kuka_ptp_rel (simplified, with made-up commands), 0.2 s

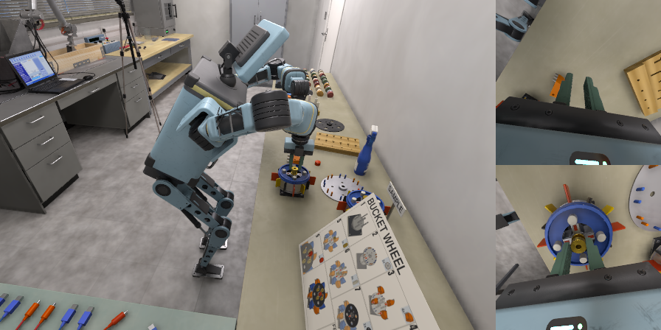R joints -16 141 46 123 113 -64 161, 424 -203 117, -1 0 -100, 99 -11 -1, 27. L joints 137 28 -95 109 104 -87 17, 450 84 146, 0 0 -100, 90 44 0, 21. Torso joints 358. Base. Camera 227 -1066 708, 0 82 -57, 100 2 3

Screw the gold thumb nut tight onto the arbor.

R: PTP_REL {A1 0.05, A2 0.06, A3 0.00, A4 0.03, A5 0.03, A6 0.03, A7 0.23}
R: GRIP(41.7)
L: PTP_REL {A1 0.02, A2 0.07, A3 0.01, A4 0.09, A5 0.00, A6 0.01, A7 0.03}
